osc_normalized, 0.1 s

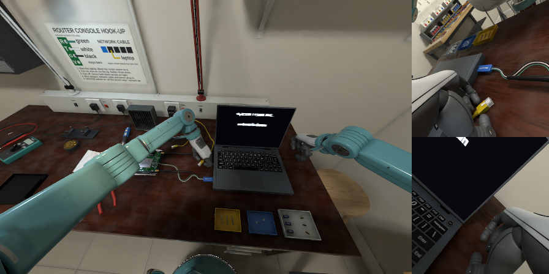R 555 -353 805, 0 0 -100, 100 0 0, 10, tips 17 26 107, 17 68 108, 6 35 76. L 523 41 745, 0 0 -100, 59 81 0, 12, tips 18 -27 106, 17 -66 107, 6 -44 74. Base. Head 3 47. Camera 182 5 1280, 69 4 -73, 6 -100 0

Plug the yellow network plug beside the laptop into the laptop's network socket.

[0.000, 0.000, 0.000, 0.000, 0.000, 0.000, 0.79, 0.000, 0.000, 0.000, 0.000, 0.000, 0.000, 0.000, 0.000, 0.000, 0.000, 0.000, 0.000, 0.000, 0.000, 0.000, 0.88, 0.000, -0.009, 0.000, 0.000, 0.009, 0.000, 0.000, 0.000, 0.000, 0.000, 0.000, 0.000, 0.000, 0.000]
